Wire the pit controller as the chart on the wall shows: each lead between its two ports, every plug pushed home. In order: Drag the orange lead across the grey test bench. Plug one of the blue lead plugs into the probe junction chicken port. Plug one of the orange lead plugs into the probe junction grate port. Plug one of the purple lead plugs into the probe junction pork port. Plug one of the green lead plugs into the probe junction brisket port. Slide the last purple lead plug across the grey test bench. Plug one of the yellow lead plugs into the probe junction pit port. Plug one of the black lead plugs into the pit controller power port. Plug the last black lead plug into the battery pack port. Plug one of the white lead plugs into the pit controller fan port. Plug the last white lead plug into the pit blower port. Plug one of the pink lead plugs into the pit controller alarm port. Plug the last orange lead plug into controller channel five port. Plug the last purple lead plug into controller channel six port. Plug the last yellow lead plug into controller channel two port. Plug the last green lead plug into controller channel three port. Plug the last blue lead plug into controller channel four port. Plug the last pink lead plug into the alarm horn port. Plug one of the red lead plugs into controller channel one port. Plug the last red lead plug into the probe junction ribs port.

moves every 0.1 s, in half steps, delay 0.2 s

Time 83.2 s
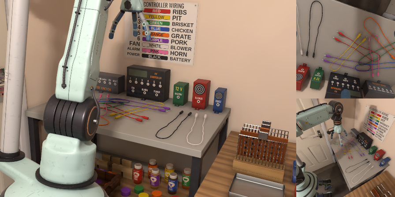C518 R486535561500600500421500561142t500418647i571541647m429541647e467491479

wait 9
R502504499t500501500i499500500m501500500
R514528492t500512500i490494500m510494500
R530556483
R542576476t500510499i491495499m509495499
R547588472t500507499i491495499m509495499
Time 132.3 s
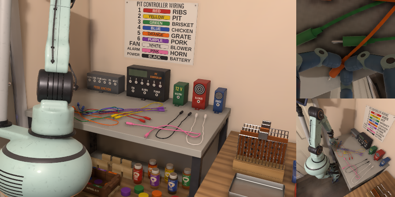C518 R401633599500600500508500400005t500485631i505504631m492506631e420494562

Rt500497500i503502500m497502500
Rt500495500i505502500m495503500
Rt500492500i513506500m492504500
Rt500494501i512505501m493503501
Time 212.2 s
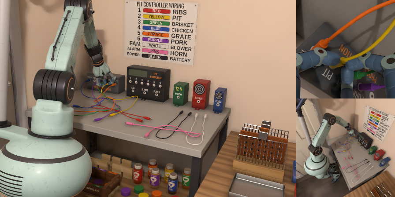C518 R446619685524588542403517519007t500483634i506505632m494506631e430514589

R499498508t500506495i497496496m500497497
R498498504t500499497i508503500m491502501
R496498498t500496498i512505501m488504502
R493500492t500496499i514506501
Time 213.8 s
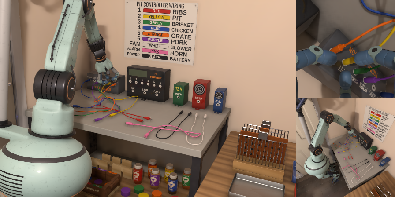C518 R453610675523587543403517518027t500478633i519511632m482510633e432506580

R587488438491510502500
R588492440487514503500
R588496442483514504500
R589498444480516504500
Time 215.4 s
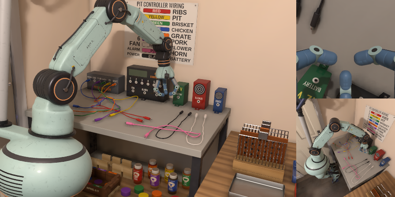C518 R530615623513599495411514544027t500478633i519511632m482510633e465513572

R555556466
R533554480
R515532493
hold
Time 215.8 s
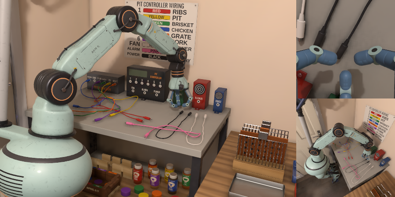C518 R545626614512599493411514544027t500478633i519511632m482510633e476522572

hold
hold
R496506498504498505500
R496512498505496509500
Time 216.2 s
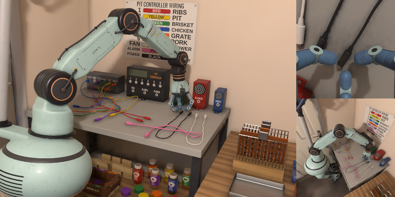C518 R546629613512599493411514544027t500478633i519511632m482510633e478524572

R497518497505496509500
R499520498502496506500
R500518500
R500514500501500502500
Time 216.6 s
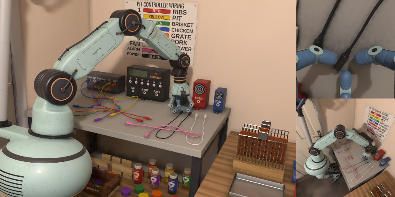C518 R545632613507600497410508542027t500478633i519511632m482510633e479525572

hold
hold
Rt500500501
hold
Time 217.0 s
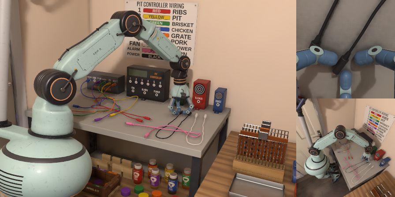C518 R545633613507600497409508542026t500479632i519511632m482510633e480526572

hold
Rt500499501
hold
Rt500500501i499500500m501499500
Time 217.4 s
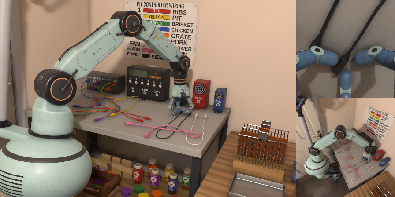C518 R545633613507600497409508542026t500480632i519511632m482510633e480526572

Rt500504501i496498500m505497500
R500504500
Rt500504500i496497500m505498500
Rt500504500i496497500m505498500
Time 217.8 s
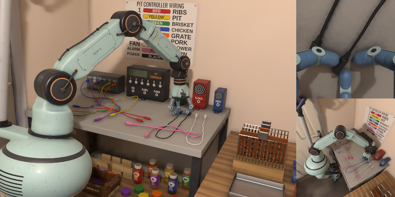C518 R545633613507600497409508542021t500482632i517510633m484509633e480526572

Rt500499500i496497500m500500499
Rt500500499i499500499m501499499
Rt500504497i495497496m506496496
R500500500t500509494i491495493m511493492
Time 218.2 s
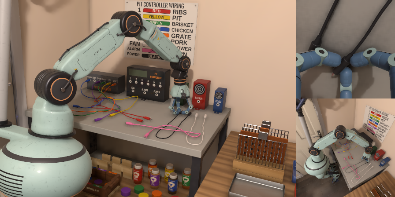C518 R545633613506600497409507542015t500484633i513507633m487508632e480526572

Rt500511493i488493491m513492490
Ri490493493m509492493
Rt500508496i494494496m505493496
Rt500507497i496494497m503493497
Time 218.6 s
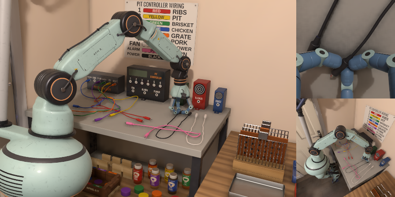C518 R545634613506600497409507542008t500486631i510507630m493507630e481526572

hold
hold
R497476500
R491452505
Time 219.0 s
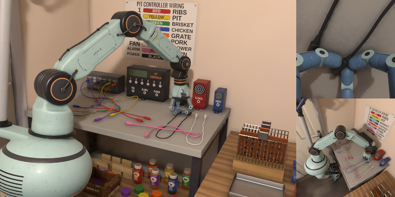C518 R545634613506600497409507542008t500485632i510507631m493507631e480526572

R468444525500492500500t500508495i496493496m502492496
R444446546503484500500
R429464559511476498500
R420482564524470497500t500509495m503492496
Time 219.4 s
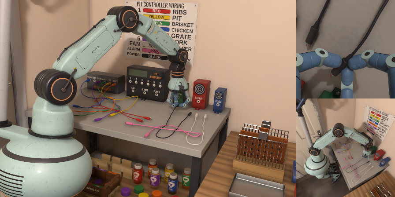C518 R540624617507600498408507538008t500485632i510507631m493507631e477522571

R421496568533468498500t500510494i494492495m504491495
R427506571534468500500t500511493i493491493m505490493
R435518575534470502500m505489493
R446530576532474504500
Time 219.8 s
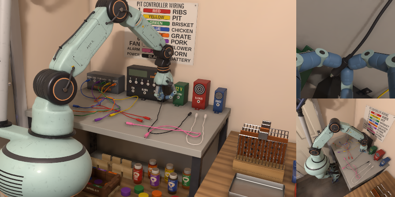C518 R523620632507598518402504517008t500485632i510506631m493506631e466513571

R470536563521484503500
R490534546510494502500
R498522525
R501508507503500500500t500509494i495492495m503490495
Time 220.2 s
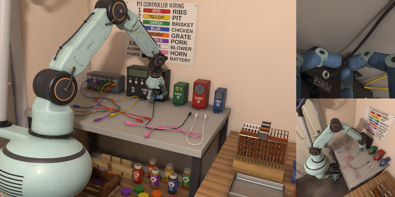C518 R513626647501593536400500502008t500485632i510506631m493506631e465515574

Rt500508495i498494497m500492497
hold
R501500502t500509494
R501502507t500510494i498493497
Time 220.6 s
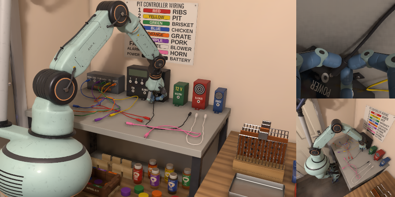C518 R513628649501593537400500501008t500485632i510506631m492506631e466517576

R502502511497500500500
R503500513
R503500513
R504500510
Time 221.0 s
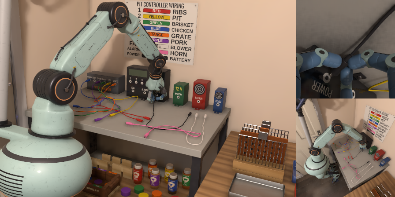C518 R514629651501593536400500502008t500485632i510506631m492506631e466518577

R505502509
R504500507
R502500506
Rt500510493i497492495m502491496
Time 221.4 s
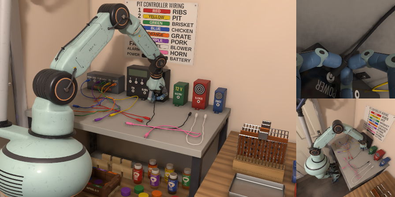C518 R515629653501593536400500502008t500485632i510506631m492506631e467520578

R501498504t500511492i495491494m503490495
Rt500512492i494490493m504489494
Rt500511493
hold
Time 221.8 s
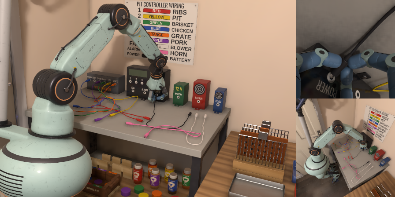C518 R515629653501593536400500502008t500485632i510506631m492506631e467520578

hold
R500496503
R497494503503500500500
R495490504507500499500
R493488504510498499500
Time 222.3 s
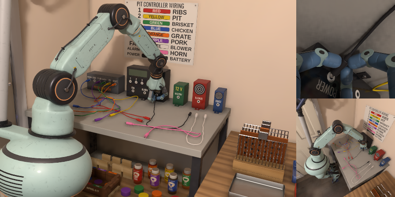C518 R515629653500593536400500502008t500485632i510506631m493506631e467520578

R490484506510498499500
R488482510510500499500t500513491i495490494m503490493
R486480512509500498500
R492482512506498498500
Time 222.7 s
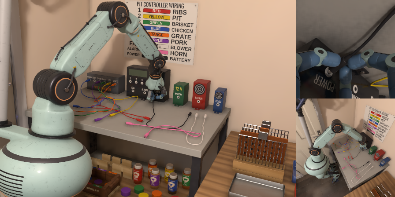C518 R513627653500591542400499502009t500483633i510506631m492504632e466518577

Rt500514491i491494493m511496490
Rt500516490i490493492m513495489
hold
hold
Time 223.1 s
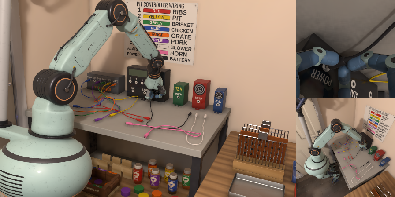C518 R512626653500590544400499502009t500482635i508507629m492504631e465516576

hold
hold
hold
hold
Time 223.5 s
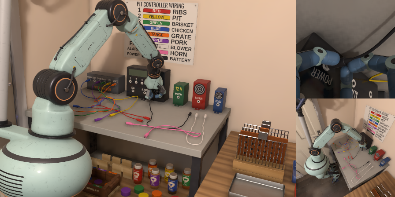C518 R512626653500590544400499502009t500482635i506508629m494505631e465516576

hold
R504488510
R507486508
R508486509
R507488515t500516489
R506492516
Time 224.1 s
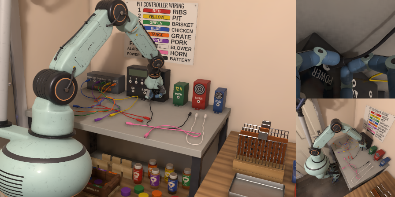C518 R512625653500590544400499502008t500482635i507508629m494506631e465516576

R507492518
R507494520
R507492518
R507492520
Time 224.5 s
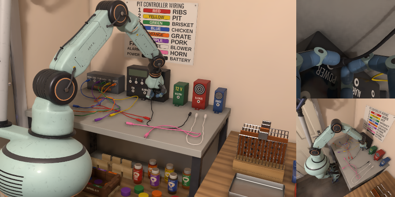C518 R513625654500590544400499501008t500483636i507508629m494506631e466517576

R508494522
R508494522
hold
hold
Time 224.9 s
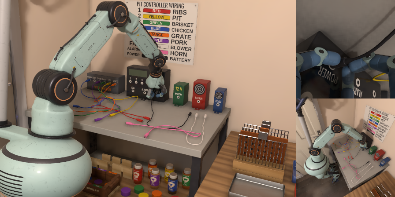C518 R513625655500590544400499502009t500483635i508509628m495507631e466518577

R505494515t500514490i490491495m508492492
R502494509t500507493i498496499m500497497
R500496503t500499496i506501503m490502501
R499496498t500495498i510503504m487504502
R496496493t500496498i511503505m487505503
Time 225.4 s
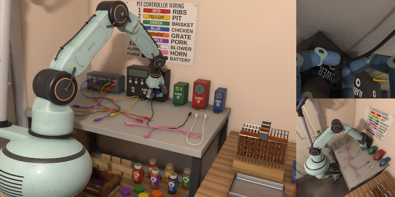C518 R513625655500589545400499502010t500483635i508509628m494507630e466517576

R496500490t500497499i511502504m493503502
R498500494t500499499i505500501
Ri503499501
Ri501498500
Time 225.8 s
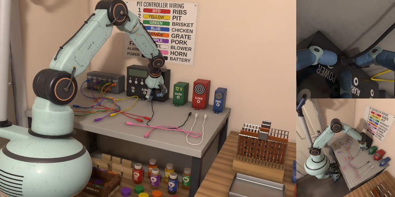C518 R513625653501589545400500501028t500478633i519512633m482511633e465516575

Ri500498500
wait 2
R504474486i499499500
R512450468
R531446447497504500500i498499499
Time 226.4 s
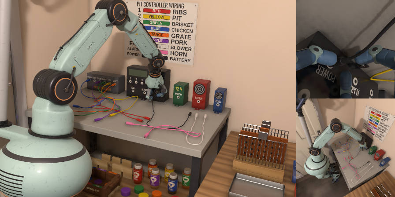C518 R513624653500589545400500501028t500478632i520511633m481511633e465516575

R547458432490510498500i499500499
R560474429479518494500
R569490430471526491500
R573504431465530490500
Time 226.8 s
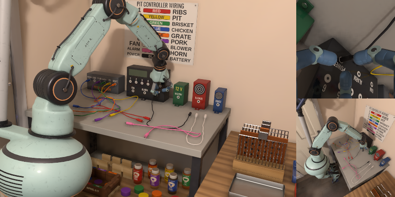C518 R521614640504591541400502506027t500478632i519510633m481511633e464509568

R575514434464530492500
R575522437462528493500
R575528437462524493500
R574538439469516495500
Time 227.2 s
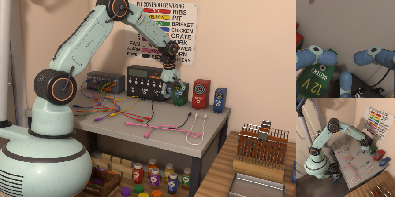C518 R537615625516598515404512526027t500478632i519510632m481511633e467511567

R569546445479506497500
R553550457487502498500
R532546472
R515528487
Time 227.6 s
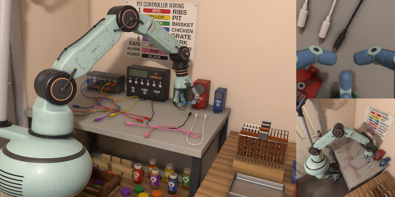C518 R553623611519598494407520532027t500478632i519510632m481511633e477521570

R505510496
R500502500
hold
R498502501
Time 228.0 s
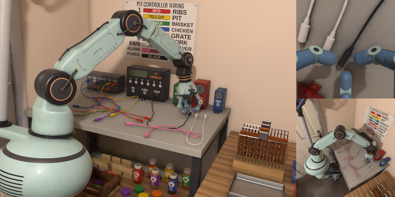C518 R556628609519598493407521532027t500478632i519510632m481511633e481525571

R497514500
R499524498500498500500
R499524498
R499518498
R500510500
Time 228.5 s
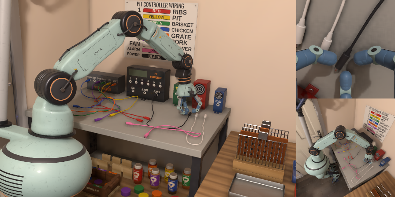C518 R555631609519598493407521531027t500478632i519510632m481511633e481526571

R500506500
Ri500501501
hold
Rt500505501i496499501m504498501
hold
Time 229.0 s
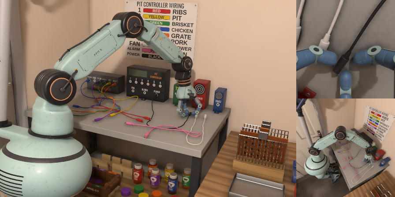C518 R555633609520598493407521531026t500478632i518510632m482510632e482527571

R500504500i496498500
Rt500504499i496498500m504498500
Rt500504499i496498500m504498500
Rt500499500i496498501
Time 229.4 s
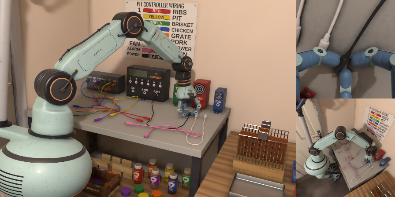C518 R555633609519598493407521531018t500483633i515508632m486508632e482527571

Rt500499500i500501500m500500501
Rt500504497i496498496m504497496
Rt500509494i491495493m509495493
Rt500508495i492495494m508495494
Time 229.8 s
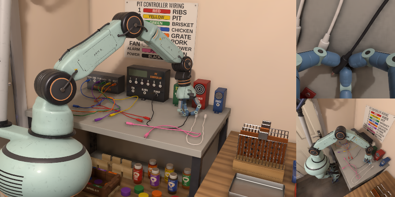C518 R555633609520598493407521531014t500483633i512507632m488507632e482527571

R500498500t500501499i498498499m501498499
Rt500497502i503500502m496500502
R500498500t500495502i505501502m493502502
R500498500t500493501i507503501m492503501
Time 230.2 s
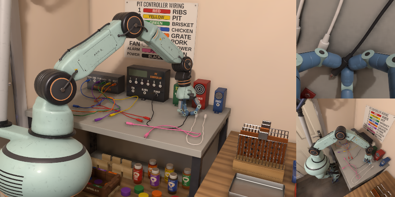C518 R555633609520598493407521531010t500484631i510507631m492507630e482527571

R500496500t500495500i506503500m494503501
R500494500t500498500m496502501
R500490500t500501500
R500484500
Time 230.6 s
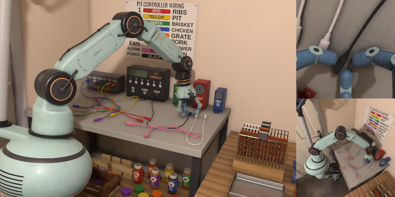C518 R555633609520598493407521531024t500478633i516510632m484510632e482527571

R500480500i501501501m499500500
R500478500
hold
hold
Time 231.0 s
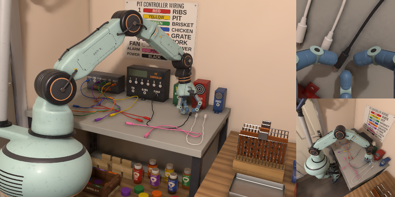C518 R555629609520598493407521531026t500479633i518510632m482510633e481525571

R500500500
hold
R502502499
R503514500500498500500
R504528502500496500500
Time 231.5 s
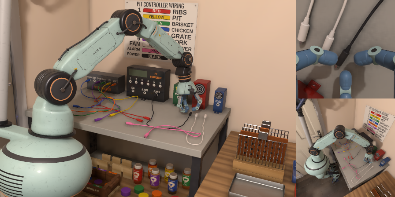C518 R555628609520598493407521531026t500479633i518511633m482510633e480525570

R503528500
R501518502
R500510500
hold
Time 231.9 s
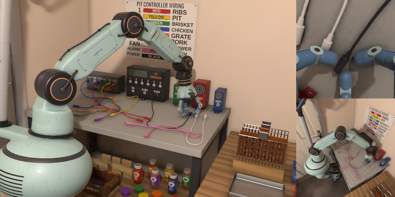C518 R556633609520598493407521529026t500479633i518511633m482510633e482527571

Rm499501501
hold
Rt500505500i496498501m504499501
Rm504498501
R500504500t500505500
Rt500504499i496498500m504498500
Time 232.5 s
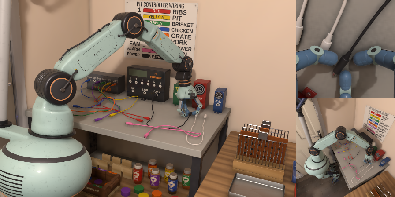C518 R556633609520598494407521529024t500480633i517510632m482510632e482528571

Rt500499500i496498500m504498500
Ri496498500m504498500
Ri496498500m499500500
R502502499t500503499i498499499m501499499
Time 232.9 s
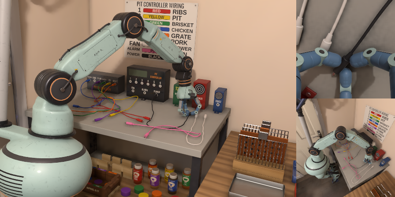C518 R556633609520598494407521529014t500484633i513507632m487508632e482527571

Rt500507496i494497496m506496496
Rt500511493i491494491m512493491
Rt500511493i489493491m512492490
Rt500511494i490492492m510491492
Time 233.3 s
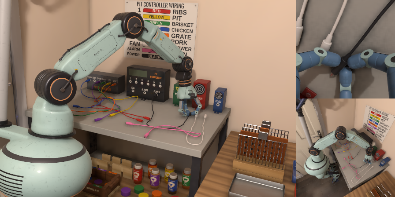C518 R556633609520598493407521529011t500484632i509506632m489507632e482528571

Ri490491492
Rt500509495i493492493m505491494
Rt500507496i495493495m503492495
hold
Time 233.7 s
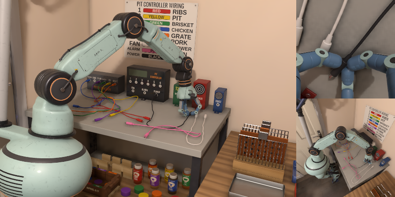C518 R556633609520598493407521529007t500485632i508507631m493507631e482528571

hold
R498478501
R495452507502498499500
R483434523506492500500
R469430543510482505500
